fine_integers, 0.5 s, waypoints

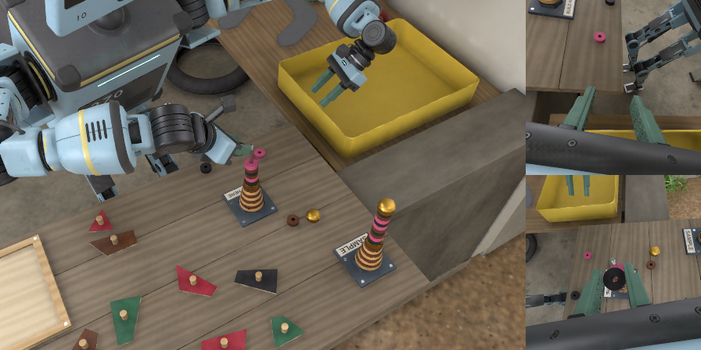R 532 34 254, 0 70 -71, 100 1 0, 28. L 443 390 116, -27 -65 -71, -93 37 1, 48. Base. Camera 1081 -413 1033, -46 43 -78, 67 74 1
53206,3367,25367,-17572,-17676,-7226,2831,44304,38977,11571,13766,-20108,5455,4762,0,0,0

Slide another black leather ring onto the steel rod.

53174,6655,25104,-16968,-17096,-7998,1945,44293,38955,11603,13768,-20105,5458,4762,-4,0,1
